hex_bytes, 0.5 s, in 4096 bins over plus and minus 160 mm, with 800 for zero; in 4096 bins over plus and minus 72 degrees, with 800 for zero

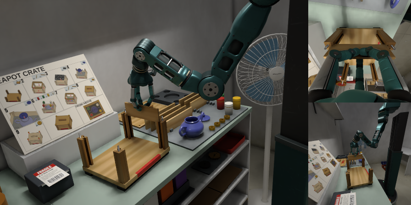R -94 424 1028, -5 100 -6, 40 -4 -92, 4, tips 0 -8 149, 7 4 149, -14 8 152. Base. Camera 619, -4 37 93, 99 11 0

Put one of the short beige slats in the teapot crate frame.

8477E9B9D800800800FFF800800800800800800800800800800800800
